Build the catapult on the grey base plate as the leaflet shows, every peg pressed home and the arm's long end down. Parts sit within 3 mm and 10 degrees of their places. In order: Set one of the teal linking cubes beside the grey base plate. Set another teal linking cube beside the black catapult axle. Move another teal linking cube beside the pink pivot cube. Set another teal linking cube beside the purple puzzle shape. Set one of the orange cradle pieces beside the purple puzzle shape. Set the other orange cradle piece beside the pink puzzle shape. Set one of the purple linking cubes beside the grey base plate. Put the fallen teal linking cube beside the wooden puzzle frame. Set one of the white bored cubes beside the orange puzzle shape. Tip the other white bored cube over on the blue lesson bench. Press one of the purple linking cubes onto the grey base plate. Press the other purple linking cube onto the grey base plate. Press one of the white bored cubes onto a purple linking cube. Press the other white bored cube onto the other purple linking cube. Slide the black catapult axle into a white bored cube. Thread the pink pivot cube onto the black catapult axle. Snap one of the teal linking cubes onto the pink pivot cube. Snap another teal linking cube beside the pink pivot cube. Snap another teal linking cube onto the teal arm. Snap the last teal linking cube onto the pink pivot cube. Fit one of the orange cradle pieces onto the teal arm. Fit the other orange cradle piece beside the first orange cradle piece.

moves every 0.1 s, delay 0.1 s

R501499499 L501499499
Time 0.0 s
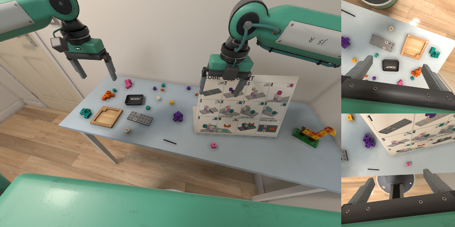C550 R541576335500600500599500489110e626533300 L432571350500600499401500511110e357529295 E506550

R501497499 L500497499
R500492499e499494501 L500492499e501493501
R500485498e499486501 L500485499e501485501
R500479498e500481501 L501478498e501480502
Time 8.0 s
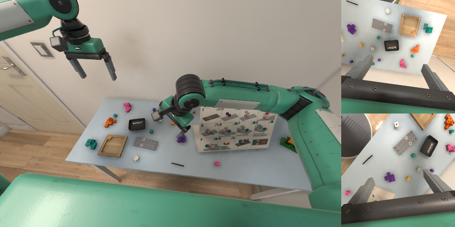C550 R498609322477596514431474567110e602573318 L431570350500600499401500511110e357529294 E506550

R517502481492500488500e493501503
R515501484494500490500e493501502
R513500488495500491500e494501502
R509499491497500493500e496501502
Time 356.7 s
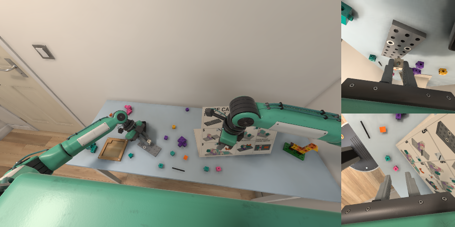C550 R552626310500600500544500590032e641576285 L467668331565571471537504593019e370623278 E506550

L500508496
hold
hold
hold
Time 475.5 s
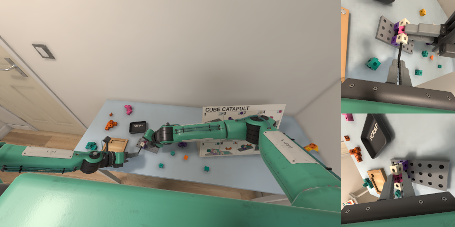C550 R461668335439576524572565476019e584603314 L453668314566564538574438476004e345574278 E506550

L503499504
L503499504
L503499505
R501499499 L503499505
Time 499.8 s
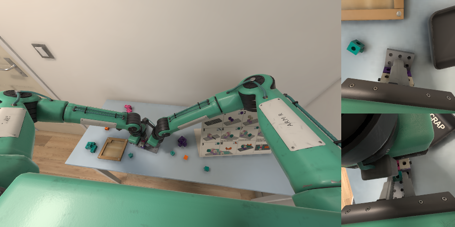C550 R466669333452588506532511594019e569568327 L455676334501600500532500595000e374576317 E506550

R498499500
R496499500
R495499501
R495499501
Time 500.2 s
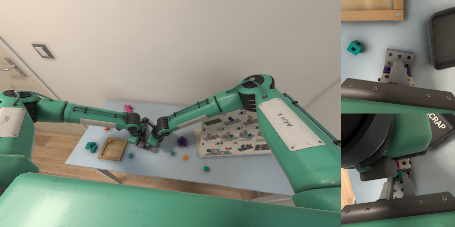C550 R465669333452588504532512594019e568568327 L454676335501600500532500595000e374576317 E506550

hold
hold
R499499499 L504500498
R501499498
hold
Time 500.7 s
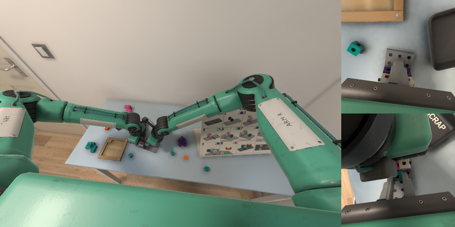C550 R465669333452588504532512594019e568568327 L454676335501600500532500595000e374576317 E506550

hold
hold
R500499499
R500499499499500501500
R498499499
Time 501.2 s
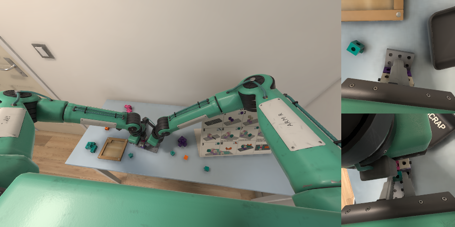C550 R466669333452588505532512594019e569568327 L454676334501600500532500595000e374576317 E506550

R496499500
R494499501
R492499501
R493499501
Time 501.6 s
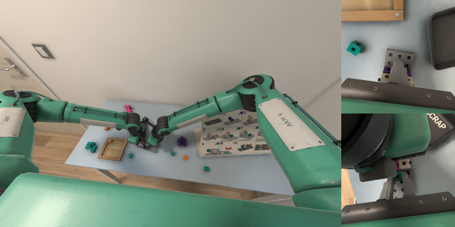C550 R465669333452588503532514594019e568568327 L454676335501600500532500595000e373576317 E506550

hold
R499499499
R502499498
R502499498
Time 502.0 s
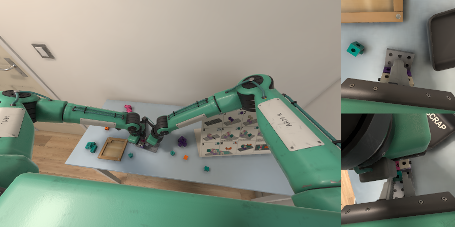C550 R465669333452588503532514594019e568568327 L454676335501600500532500595000e374575317 E506550

hold
hold
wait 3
R497499499
R494499500
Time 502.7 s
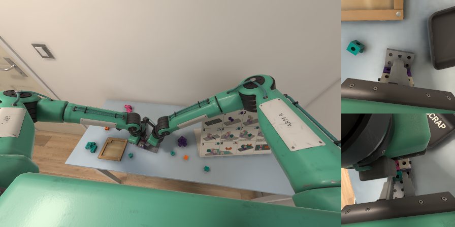C550 R466669333452587504531513594019e569569327 L455676334501600500532500595000e374576317 E506550

R492499501
R491499502e493502500
R492499501500500502500e494502500
Re496502500
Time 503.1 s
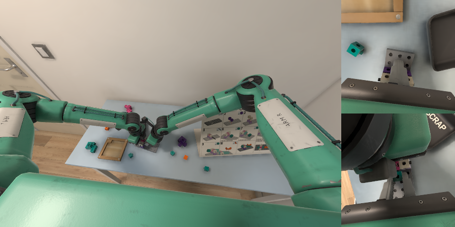C550 R465669334453588503532514594019e567569327 L453676335501600500532500595000e373576316 E506550

R498499499
R503499497
R503499497
hold
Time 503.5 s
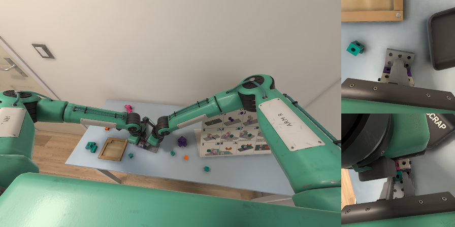C550 R466669333451587503532514594019e569568327 L455676334501600500532500595000e374576317 E506550

hold
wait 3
R497499500
R493499501
R490499502500500501500
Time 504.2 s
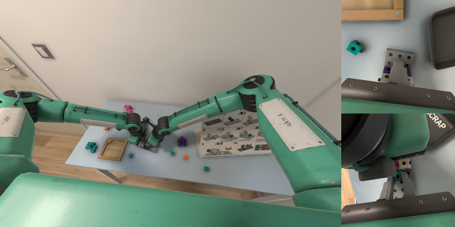C550 R466669333451587503532514594019e569569327 L454676334501600500532500595000e374576317 E506550

R489499502
R490499502
R492499501
R498499499
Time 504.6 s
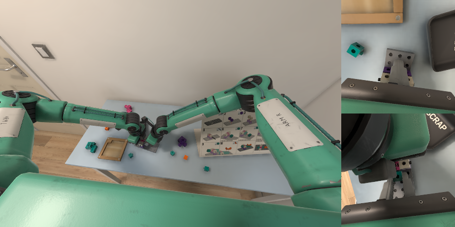C550 R464669334453588502532515594019e567569327 L453676335500600500532500595000e373576316 E506550

R504499497
R504499497
hold
hold
